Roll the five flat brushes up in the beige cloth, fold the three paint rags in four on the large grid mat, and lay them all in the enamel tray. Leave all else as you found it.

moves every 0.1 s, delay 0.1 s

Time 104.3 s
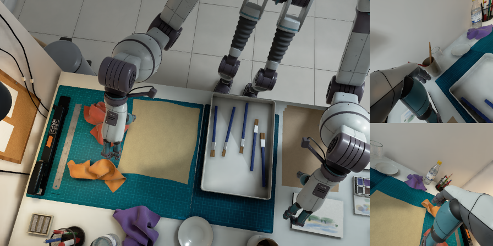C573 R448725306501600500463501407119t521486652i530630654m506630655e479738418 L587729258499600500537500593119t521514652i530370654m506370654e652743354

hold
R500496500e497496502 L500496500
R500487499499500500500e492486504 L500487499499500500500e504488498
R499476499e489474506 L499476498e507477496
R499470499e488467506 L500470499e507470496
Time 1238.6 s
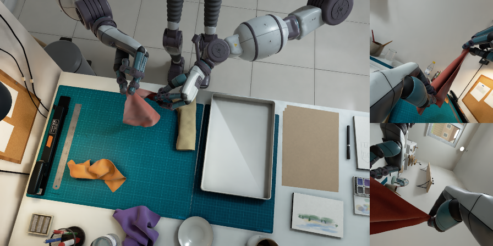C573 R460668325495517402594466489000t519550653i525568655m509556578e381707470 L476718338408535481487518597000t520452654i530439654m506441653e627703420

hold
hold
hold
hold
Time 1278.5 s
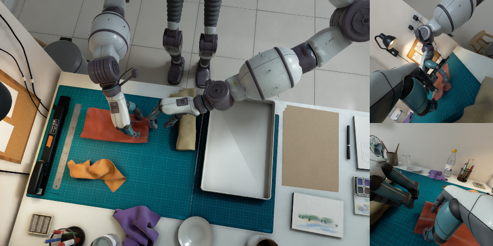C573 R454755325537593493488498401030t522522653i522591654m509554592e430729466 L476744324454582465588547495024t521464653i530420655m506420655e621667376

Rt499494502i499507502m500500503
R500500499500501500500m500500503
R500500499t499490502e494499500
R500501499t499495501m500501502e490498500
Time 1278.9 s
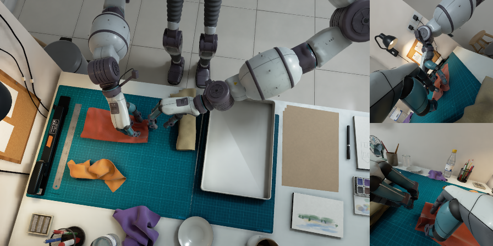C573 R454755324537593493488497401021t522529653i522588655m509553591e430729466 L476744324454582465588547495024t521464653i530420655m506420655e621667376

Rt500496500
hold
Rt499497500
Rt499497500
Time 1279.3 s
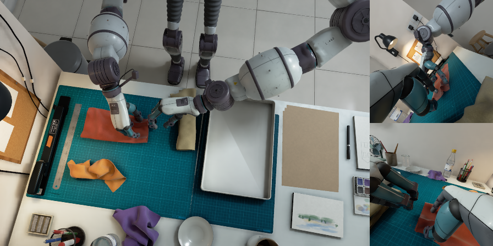C573 R454755324537593493487497401026t522526653i522591655m509554593e428729465 L476744324454582465588547495024t521464653i530420655m506420655e621667376

hold
hold
R499501500500500498500 L497501500500501502500
R498501500501500495500i500499500 L495502500501501504500t500501500i500499500m500499500
R498502500502501493500t499500501 L494504501502502505500
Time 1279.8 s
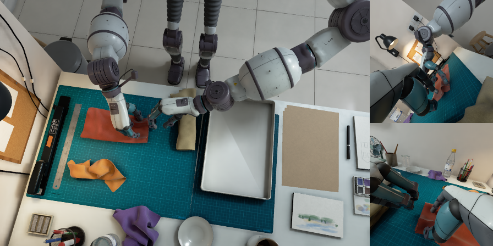C573 R454755324538592493488498401027t522524653i522591655m509554593e428729465 L475744324453581465588548494024t521464653i530420655m506420655e621668377

R498502499503501492500i500498500 L494503499501502506500
R499501499502500493500i500498500 L494505499501501505500
R499501499501500495500t501505499i501493499m500500499 L495505500501500504500e494526517
R499501499500501497500t501510498i502489498m500499496 L494503500500500504500e494522515
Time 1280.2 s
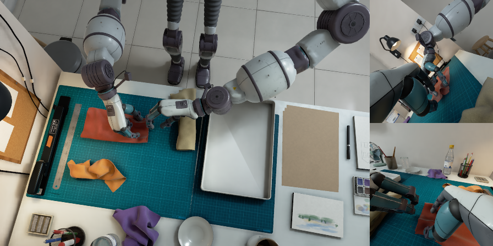C573 R454755324548588496487503401026t521525654i522590655m509554593e427729464 L472746324446578469583555494026t521465653i530419655m506419655e620679384

R499501499500501497500i501490498 L495505501500500504500e494520514
R500500499t500505499i500495499m500500496 L495504500500500504500e493517511
R500500498500500497500t499497501i499506501m500500499 L495504500501500503500e493516511
R500501498500501497500m500500503 L494504500501500503500e492516510
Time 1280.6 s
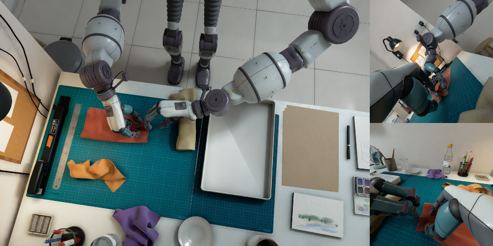C573 R454755324551586496486503401012t522534652i523579653m509553589e427729464 L470747324442576469581559494026t521465653i530419655m506419655e617687389

R499501499500501497500t499497501i499505501m499501505 L495504500500500503500e492515510
R499501500500501497500m500500503 L495505501500500504500e492515510
R499501499500500497500m500501502 L495504500501500504500e492514510
R500501499500500498500
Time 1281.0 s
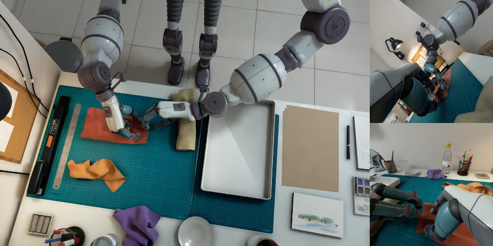C573 R453755323554584495485504401019t521530653i523586654m509554592e428729464 L468748324439573470578563494026t521465653i530419655m506419655e614693393

L499501499500500501500
Ri500501501
Rt500501500
hold
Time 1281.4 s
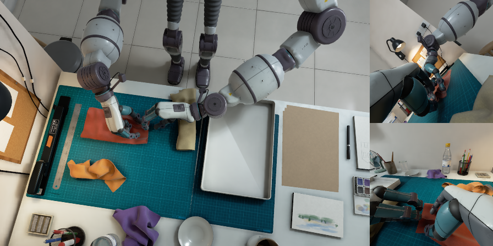C573 R453755323556583495485504401019t521530653i523585655m509554593e428729464 L467749324437572471576564494026t521465653i530419655m506419655e613696395

hold
R500500500503500501500t500499500i499503500
R501499500506500501500t500499500i499502500
R501498499508500501500t500497500i499504500
R500498500508500502500t500499500i499502500
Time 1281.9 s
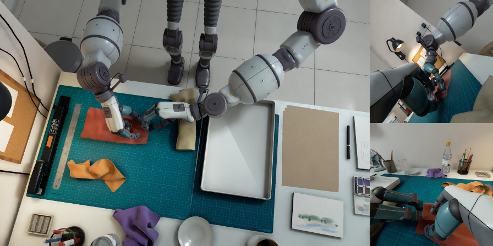C573 R454755323555584498485507401020t521530653i522586655m509554593e427728462 L467749324437572471576564494026t521465653i530419655m506419655e613696395

R500499501t500496500i499506500
R501500502t500499500i499503500
R501500503500500501500t500496500i499506499
R501501503499500501500t500499500i499503499
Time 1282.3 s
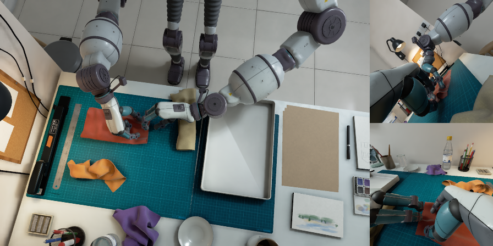C573 R454754323554584504485514402024t521527653i522589655m509554593e426728459 L467749324437572471576564494026t521465653i530419655m506419655e613696395

R500501503499500501500t500496500i499506499
R500500503i499504500
R501500503499500501500t500494500i499507500
R501500502t500497500i499505500
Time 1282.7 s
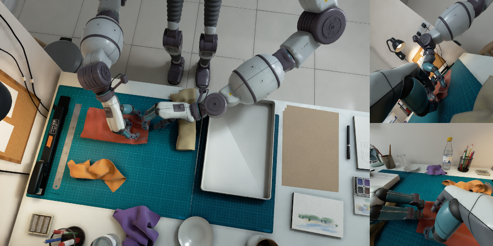C573 R454754325552585503485513402029t521525653i521594654m509554593e427728461 L467749324437572471576564494026t521465653i530419655m506419655e613696395

R501500503499501501500t500495500i499507500
R501501503t501498500i500504500
R501501503t500495500i500503500
R501501502499500501500t500497500i500501500
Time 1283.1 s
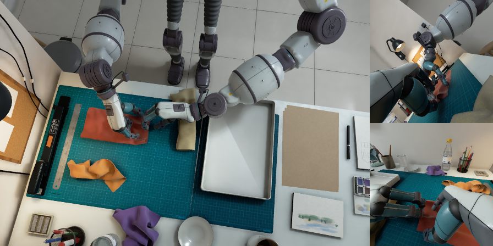C573 R454754326551586501484511402038t521519653i521601654m509554593e427728463 L467749324437572471576564494026t521465653i530419655m506419655e613696395

R501501502t500494500i500503501
R501501503499500501500
R501501502498501500500
R501502501497501500500i501502500
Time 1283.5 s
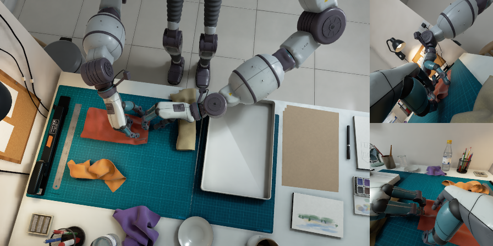C573 R454754327550586499483509402045t521514653i521604655m509554593e427729465 L467749324437572471576564494026t521465653i530419655m506419655e613696395

R501502501496501500500i501501500
R501502501496501501500
R501502501496501501500i500499500
R501502501496501500500
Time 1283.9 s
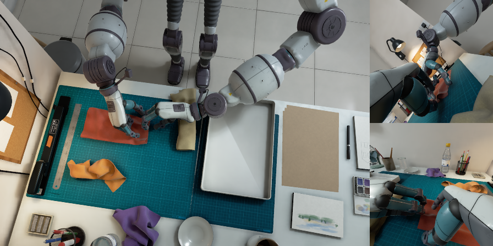C573 R455755327550586495482505402046t521513653i522605655m509554593e429729468 L467749324437572471576564494026t521465653i530419655m506419655e613696395

Ri499498500
Rt500501500i499500500
Rt500505500i500496500m500500498
Rt499500500i500499500m499500500
hold
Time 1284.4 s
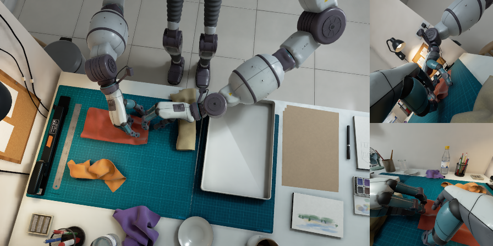C573 R455755327550586491481501402044t522514653i521603655m509555592e430730470 L467749324437572471576564494026t521465653i530419655m506419655e613696395

Rt499498500m500500501
Rt499500500
R500501499t500504500i501496500m500500499
R500501498500501501500t500510499i501491499m500500496
R500501497t501519498i502483498
R500500497t501527496i503475496m500500496
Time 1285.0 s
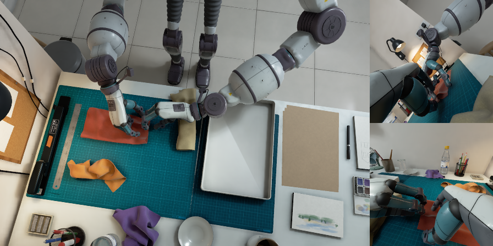C573 R455755327549587491480501402040t522516653i522599655m508555592e430730470 L467749324437572471576564494026t521465653i530419655m506419655e613696395

R500500498499501500500t499496501i499504501m500500503e496499500
R500500498t499489502i498511502m500500503e493498501
R499501499500501500500e495499500
R500501498t498495501i499501500m500500502
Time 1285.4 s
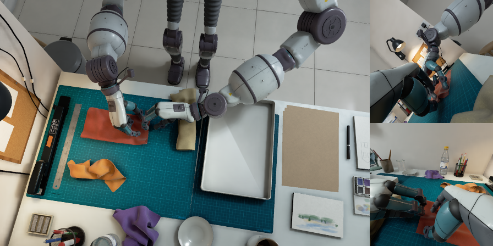C573 R455755326549587490479500402029t522524653i522594655m508554592e429730470 L467749324437572471576564494026t521465653i530419655m506419655e613696395

R500501498500501500500t499498500i500499500m500500501
R500501498t498500500i500497500
R500501498
R500501498500501500500t499504500i500497500
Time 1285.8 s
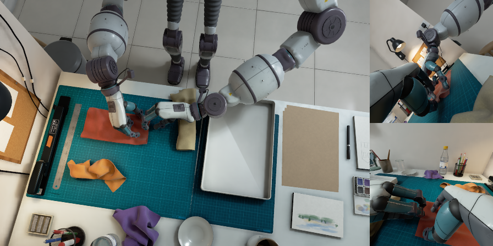C573 R455755325549587490478501402032t522521654i522593655m508554593e429729469 L467749324437572471576564494026t521465653i530419655m506419655e613696395

R500501497t500507499i501494499
R500501497499501500500t500514498i501488498m500500496
R500501498t501518497i502484497
Rt499499500i499504500m500500501
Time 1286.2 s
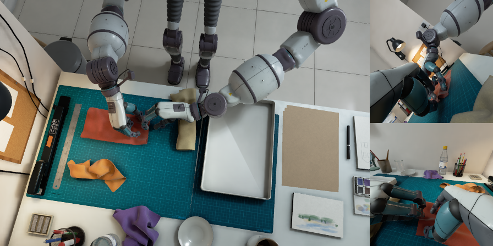C573 R455755324549587489477500403019t522529653i523584654m508554590e429730468 L467749324437572471576564494026t521465653i530419655m506419655e613696395

Rt499492501
Rt498488502i498510502
Rt499491501
Rt499493501
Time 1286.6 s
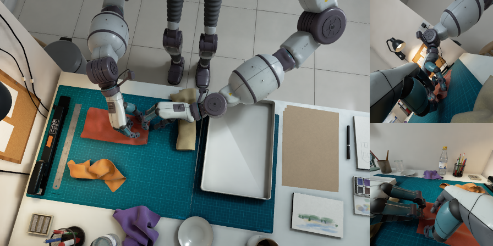C573 R454755324549587488477500403025t522527653i522590655m508554592e429730469 L467749324437572471576564494026t521465653i530419655m506419655e613696395

hold
R500500500
Rt498497500
Rt498499500
R500498500499500501500t499503500i500499500 L502499500
R500494500497501502500 L505499499
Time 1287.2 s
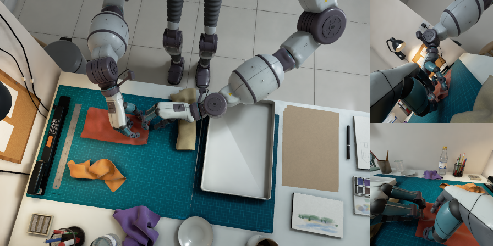C573 R454755324549587488477500403029t522522654i522590655m508554593e429730468 L467749324437572471576564494026t521465653i530419655m506419655e613696395

R500490501496501504500t499504500 L507499499
R499489501496501505500t500502500 L508499499
R499489500495501504500 L508498499
R499490500495501504500 L508498498
